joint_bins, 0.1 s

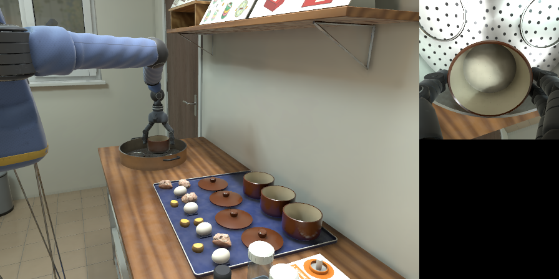R joints 91 -13 -116 55 -68 16 29, 844 263 68, 0 0 -100, -66 75 0, 134, tips 0 -79 177, 15 78 178, -15 77 179. Torso joints 787. Base. Camera -81 -1188 599, 64 71 -29, 74 -67 2

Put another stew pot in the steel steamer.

128 128 128 128 128 128 128 230 128 128 128 128 128 128 128 128 128 128 128 128 128
